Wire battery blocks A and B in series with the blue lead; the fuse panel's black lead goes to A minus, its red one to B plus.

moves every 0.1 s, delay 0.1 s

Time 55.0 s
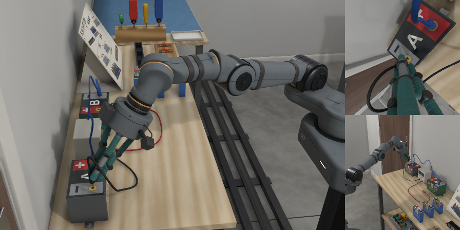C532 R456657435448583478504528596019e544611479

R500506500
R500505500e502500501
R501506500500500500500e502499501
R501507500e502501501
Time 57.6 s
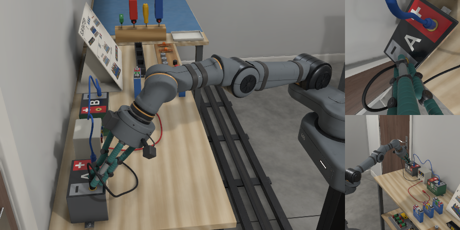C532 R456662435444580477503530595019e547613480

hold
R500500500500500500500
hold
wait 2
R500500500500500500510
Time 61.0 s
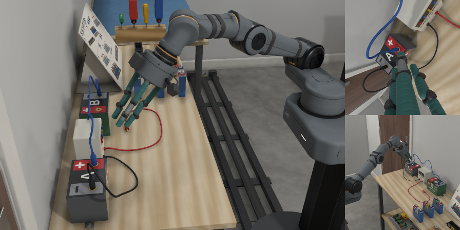C532 R469640474444580477503530595032e559598516

B500432501
B500432501
B500434500
B500437500
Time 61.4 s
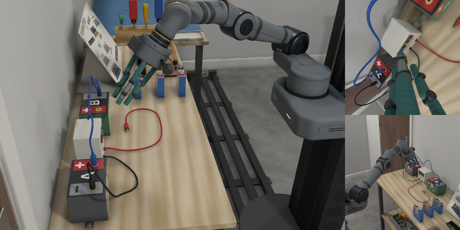C532 R465640503444580477503530595032e555598546

B499441500
B499447500
B500454500
B500461500
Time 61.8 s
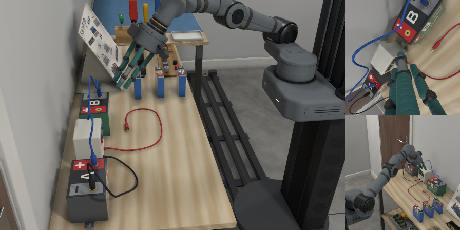C532 R462640528444579477503530595032e551598572

B500470500
B500479500
B500488500
hold
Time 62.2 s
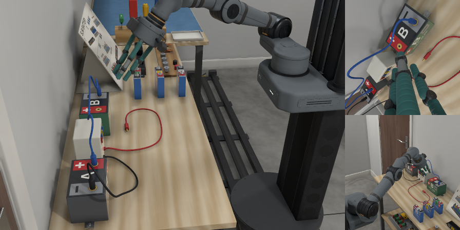C532 R460640540444580476503530595032e549598586

hold
hold
hold
hold
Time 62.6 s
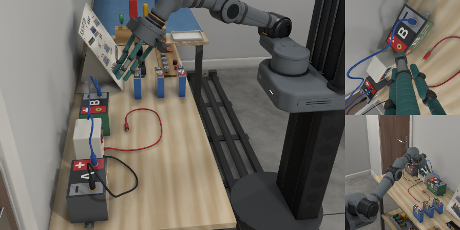C532 R460640540444580477503530595032e549598586

hold
hold
R501510502497498498500
R502520504494495495500
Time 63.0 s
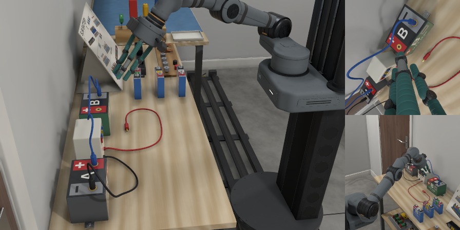C532 R460640540444580476502530595032e549598586

R502524506492493493500
R502524506490491491500
R502524506488490490500
R501524506488490490500
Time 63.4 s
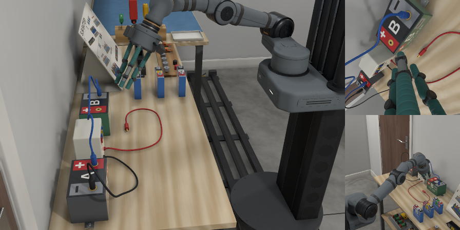C532 R461651542457581460496542591032e546603593

R501524506488490490500
R502524505488490490500
R502524504488490490500
R502524504488490491500
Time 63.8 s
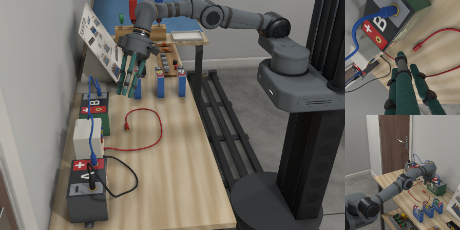C532 R461661545477577441491559580032e537609602

R501524503488490491500
R501524502488491490500
R501525500489491490500
R501525499489491491500
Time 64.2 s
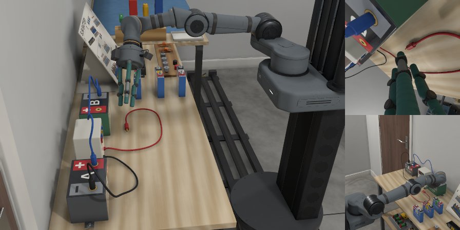C532 R462672546497567426490574567032e524619607

R501523496490492492500
R501520494493494494500
R501512495496496497500
hold
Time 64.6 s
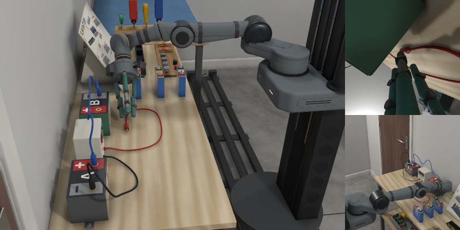C532 R463681544513556418491583555032e512630606

hold
hold
R496504495501500500500
R493508490
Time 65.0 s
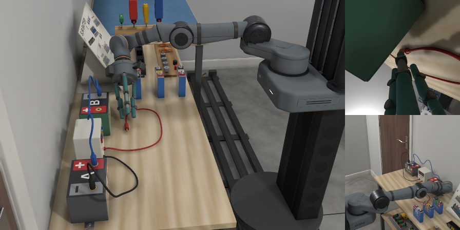C532 R463681544513556418491583555032e511631605

R495512489501500500500
R499512493
R501509497
R500507498
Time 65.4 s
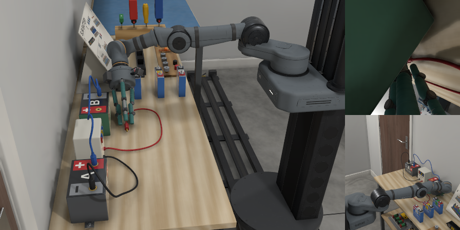C532 R461686540514556419491583556032e509634602

R499505498
R500504498500500500468
R500505498
hold
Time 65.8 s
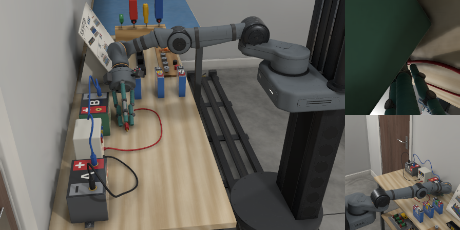C532 R461687540513556418491583555028e509635602

R502504498
hold
hold
R501502499
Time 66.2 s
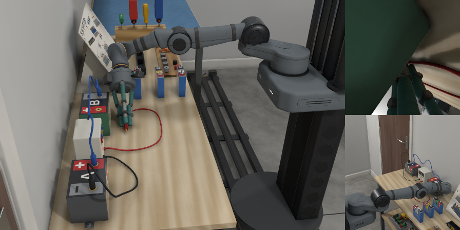C532 R461687539513556418491583555019e509635602

hold
hold
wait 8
R500494500503498501500
R499486500505496504500
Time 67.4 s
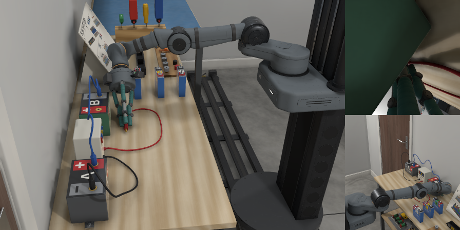C532 R461687539513556418491583555019e509635601

R499481500508494507500
R500482500510492509500
R499483499511491510500e502481487
R499483498511491511500
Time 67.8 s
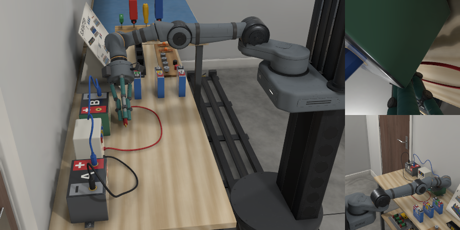C532 R461681540514566426478575563019e509627598

R499483499512491511500
R499483499512491510500
R499484497512490510500
R499484498512490510500
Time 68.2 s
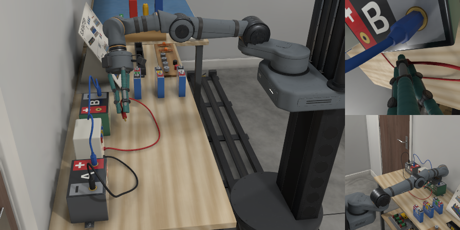C532 R460673539511580441458558570019e510618592

R499484498511491510500
R499484498511491511500
R498484498512491511500
R497484498512491510500
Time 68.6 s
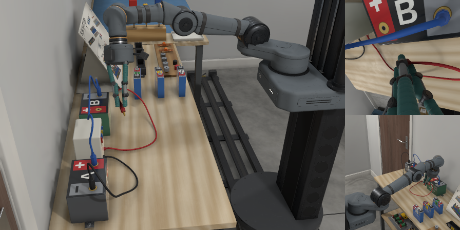C532 R459666538504590457440537571019e512609585

R497484496512491510500
R495485496512491510500
R494486496512491511500
R493487496512491511500
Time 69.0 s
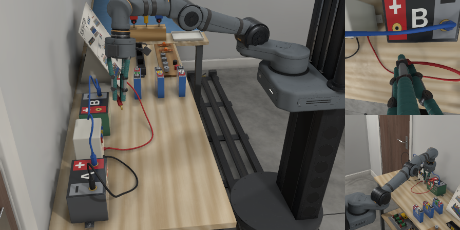C532 R458659537494596473427514566019e516601576

R492488495512491511500
R490489495512491510500e507496480
R489491494512491510500e506499480
R488492494512491511500
